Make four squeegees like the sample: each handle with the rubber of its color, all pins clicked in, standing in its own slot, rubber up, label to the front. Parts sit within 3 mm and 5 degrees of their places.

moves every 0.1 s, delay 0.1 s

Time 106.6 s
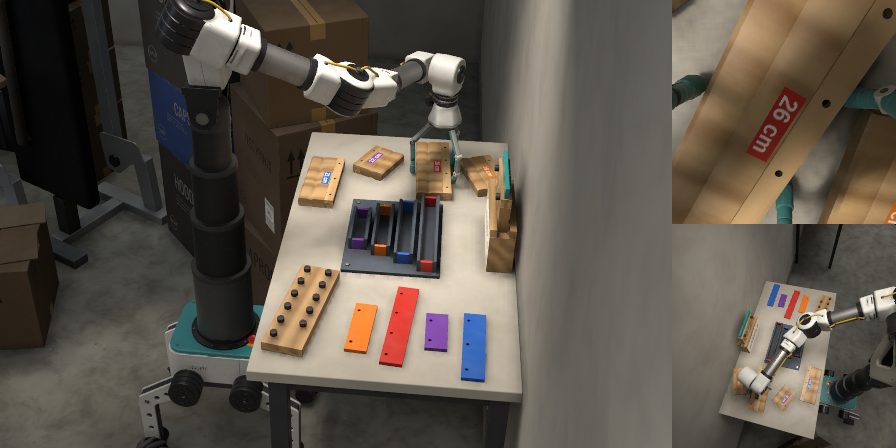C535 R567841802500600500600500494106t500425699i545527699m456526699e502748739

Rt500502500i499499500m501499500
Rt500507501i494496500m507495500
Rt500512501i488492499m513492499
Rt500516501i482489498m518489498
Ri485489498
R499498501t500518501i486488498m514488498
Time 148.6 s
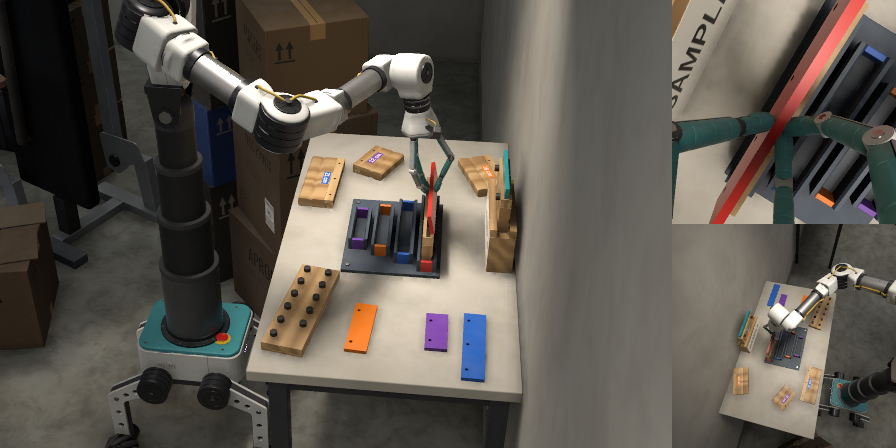C535 R551807728516598490402517510004t500485698i505503699m496502699e469734677

R501499501501501508500
R502498501501501509500
R502498502501501509500
R504499502500501509500
R506500502501501508500
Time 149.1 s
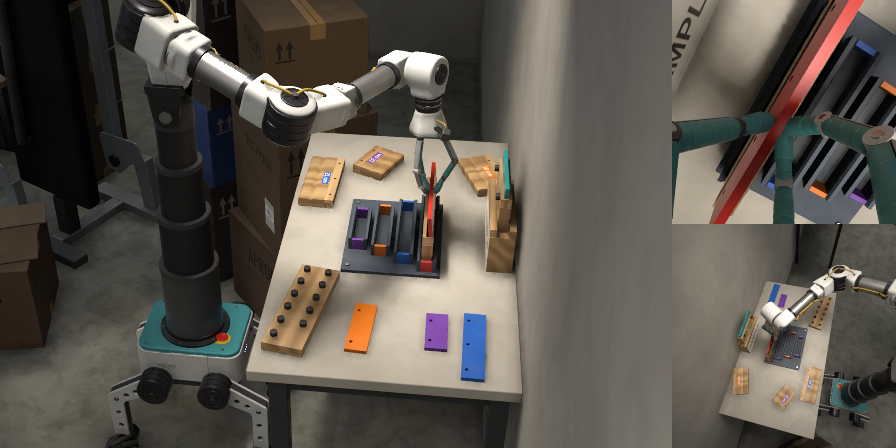C535 R551808728504599491401505511004t500485698i505502699m496502699e473733682

R505500502
R503499501500500503500
hold
hold
hold
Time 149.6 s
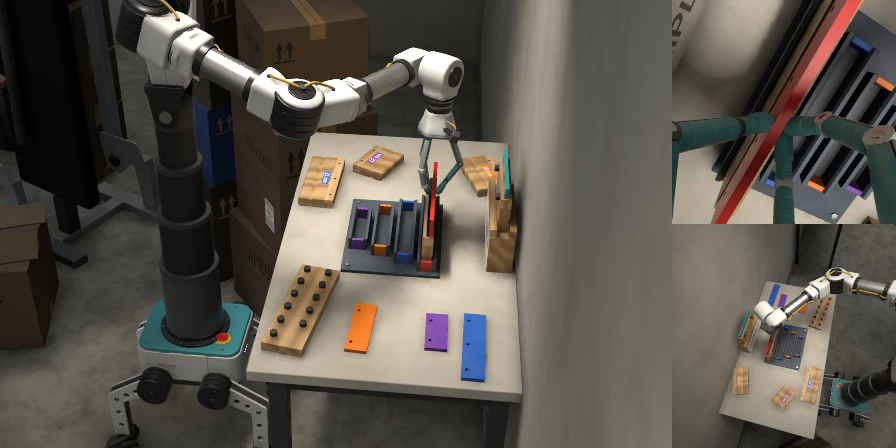C535 R553808728496600491401497512004t500485698i505502699m496502699e477732687

hold
R502498501500501503500
R504498501501501505500
R506498501501501507500
R505498501500501506500
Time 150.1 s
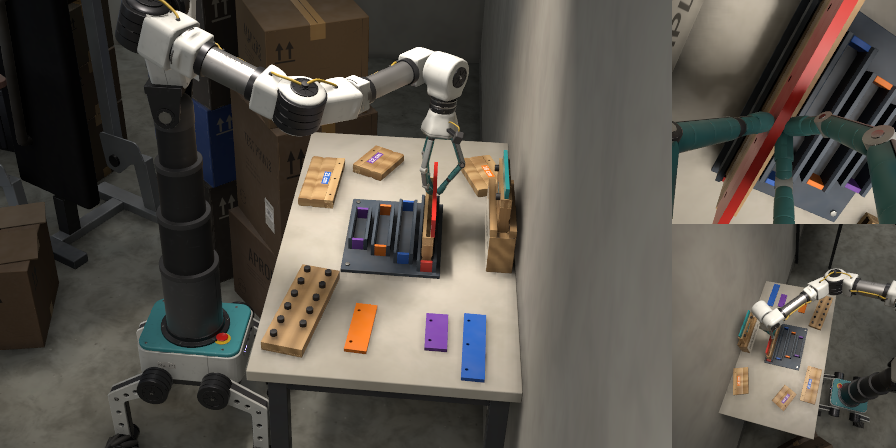C535 R554808728493599492401494512004t500485698i505502699m496502699e478731689

R502498501500500502500
R500498502500500498500
R496499501499499494500
R492499501499499493500
R492499501499499494500
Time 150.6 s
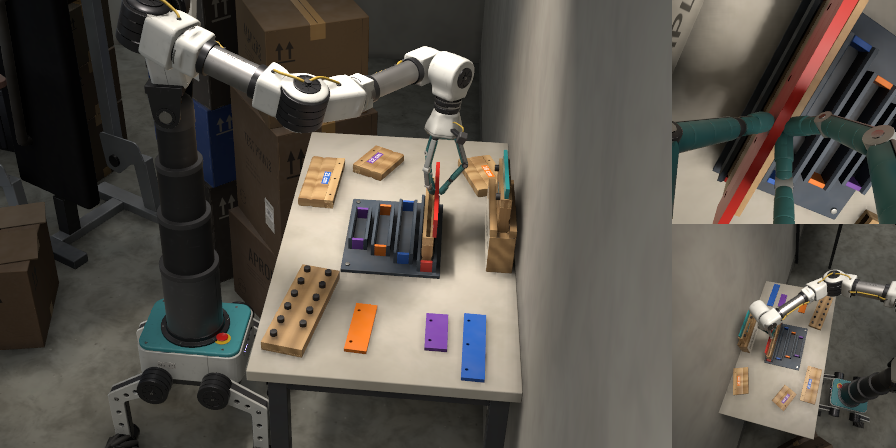C535 R554808728494599492401495512004t500485698i505502699m496502699e478731689

R494499501
R497499502500500499500
hold
hold
R496498502500500497500
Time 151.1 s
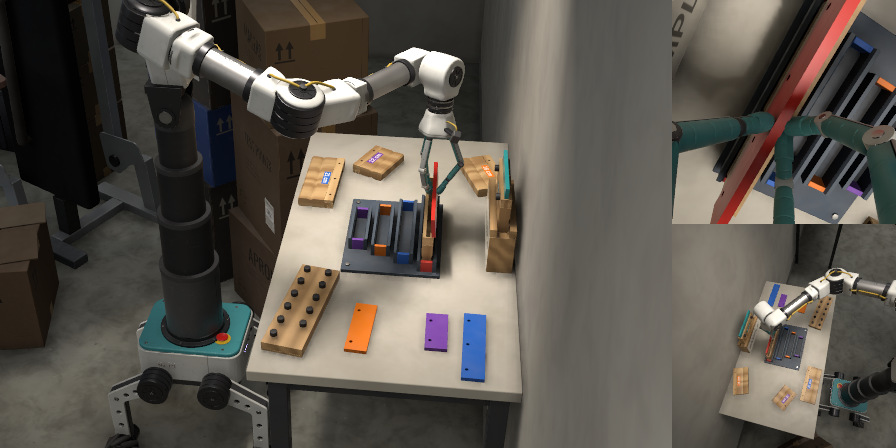C535 R553808728496600491401497512004t500485698i505502699m496502699e477732687

R493498502499500495500
R492498502499499493500
R492498502499499494500
R494498501500500497500
R497499502500500502500
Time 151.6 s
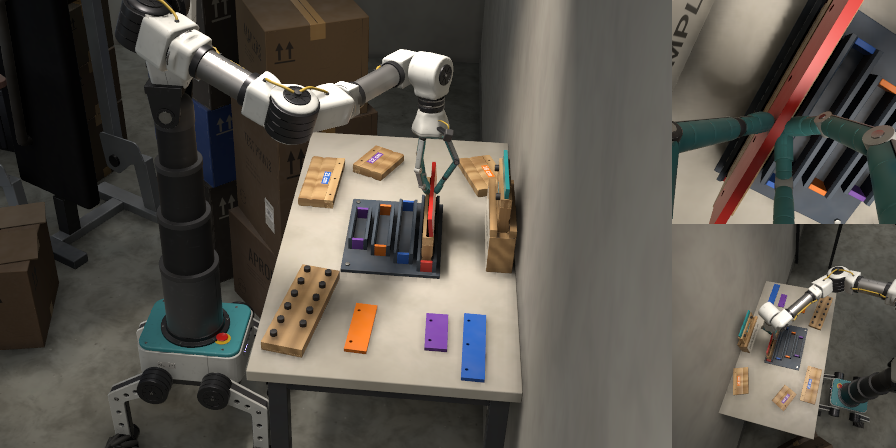C535 R552808728503599491401504511004t500485698i505502699m496502699e474733683

R502499501500501505500
R506499501501501507500
R505499501
R503499501500500503500
hold
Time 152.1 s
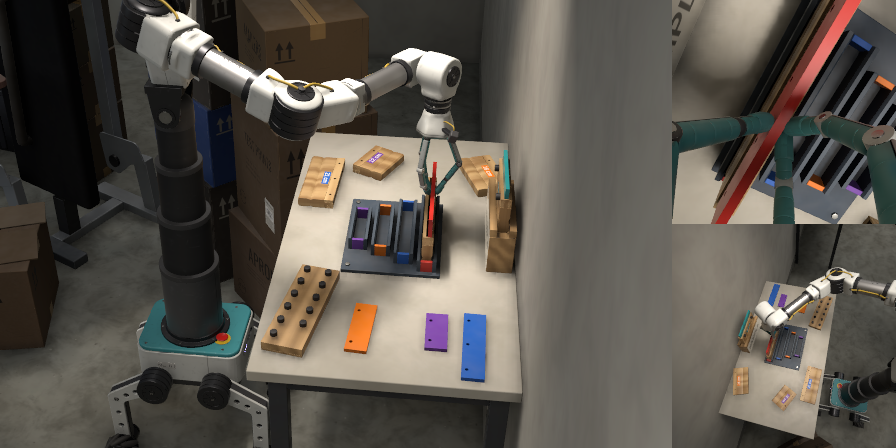C535 R552808728496600492401498512004t500485698i505502699m496502699e476732686

hold
hold
hold
R502498501500500503500
R505498500501501506500
R507498500501501507500
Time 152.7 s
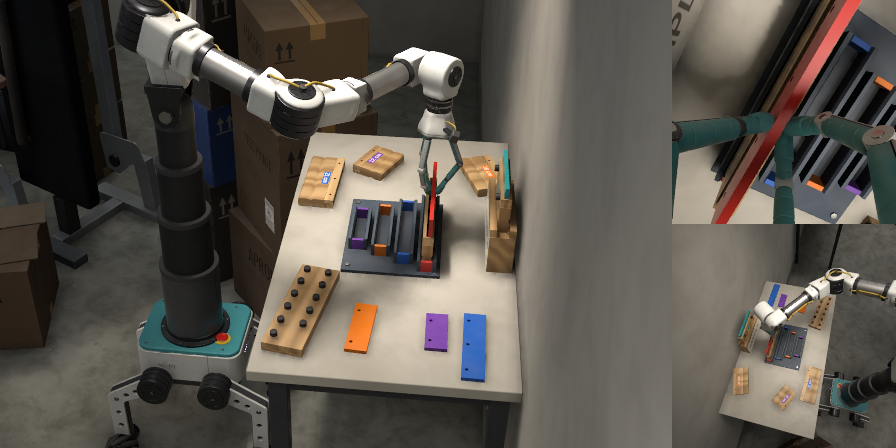C535 R553808728495600491401497512004t500485698i505502699m496502699e477732687

R506498501501501506500
R503498501500500502500
R499498501499500498500
R495499501499499494500
R492499501499499493500
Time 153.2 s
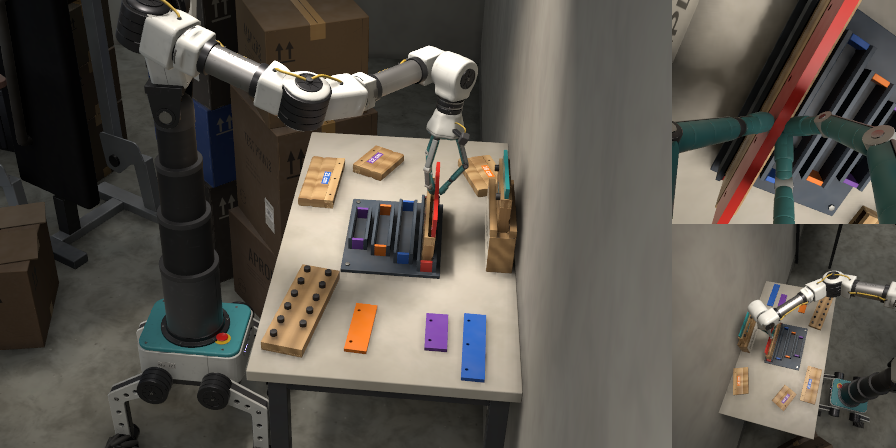C535 R555808728489599492401490513004t500485698i505502699m496502699e480731692

R492499502499499494500
hold
R497499502500500499500
hold
hold
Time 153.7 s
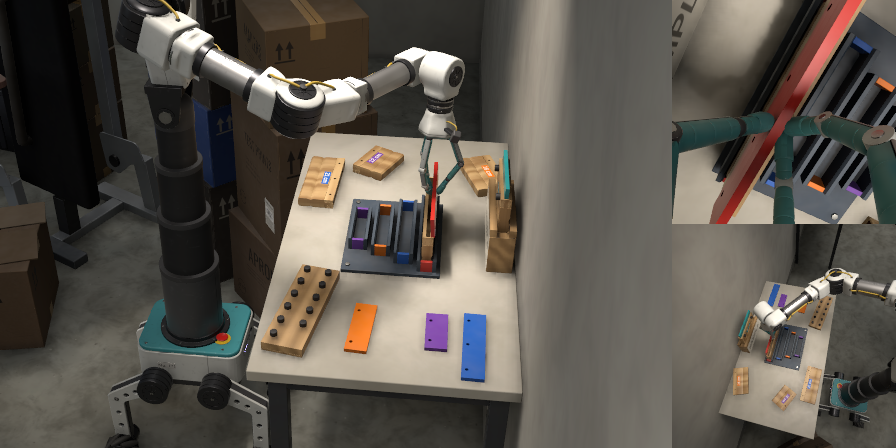C535 R553808728496600491401497512004t500485698i505502699m496502699e477732687

R496498501500500497500e497498493
R494498502499499494500
R492498502499499493500
R491498502499499494500
R494498502500500497500
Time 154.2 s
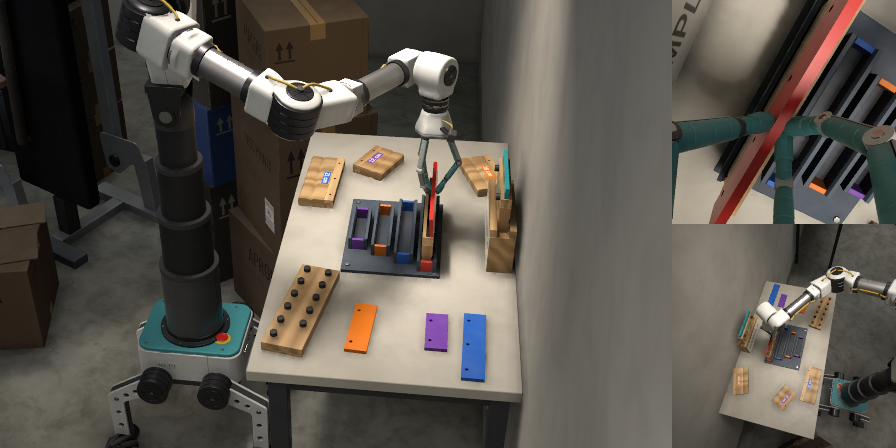C535 R552808728502600491401503511004t500485698i505502699m496502699e474732683

R497498502500500501500
R503499501501501505500
R506499500501501507500
R506499501501501506500
hold
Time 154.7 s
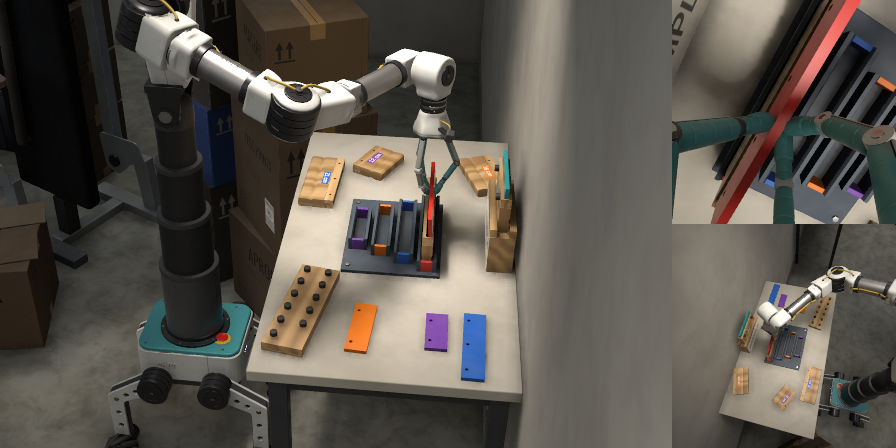C535 R552808728499600491401500512004t500485698i505502699m496502699e475732684

hold
hold
hold
R498496501499500499500
R497493501499499497500
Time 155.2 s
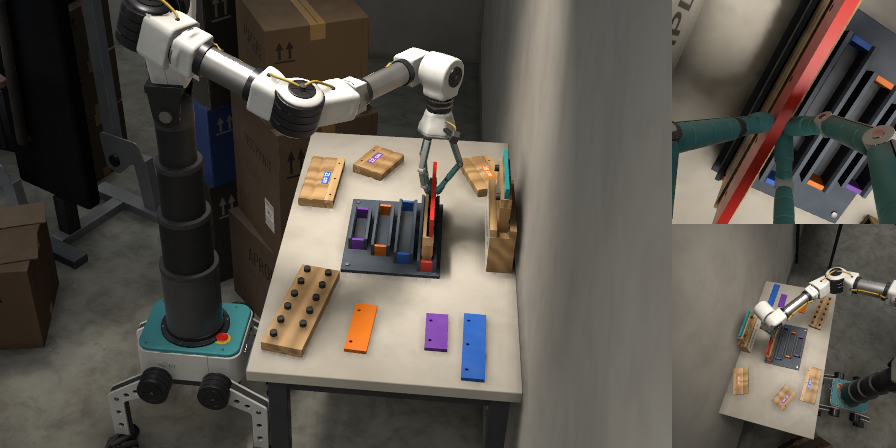C535 R553808728496600492401497512004t500485698i505502699m496502699e476731687

R493491500498499491500
R488490500498498485500
R485492500498498483500
R486493500499498485500
R490495501499499490500
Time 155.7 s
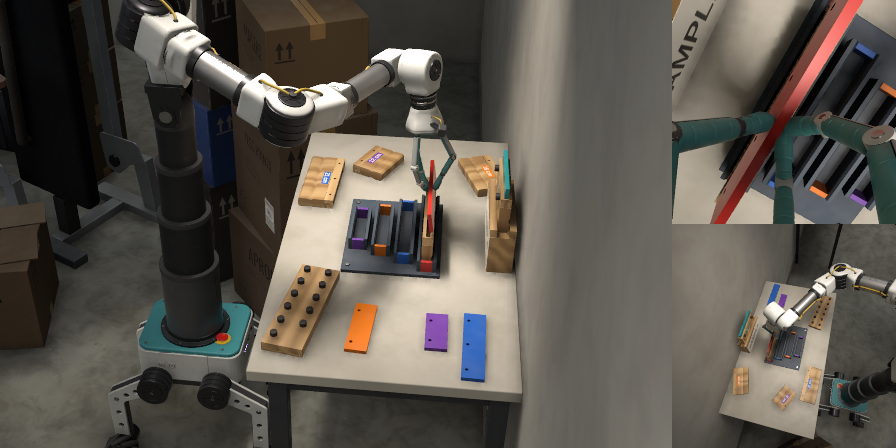C535 R550805727514598489402515510004t500485698i505502699m496502699e470732676

R495497502
hold
hold
hold
R499496503497500501500
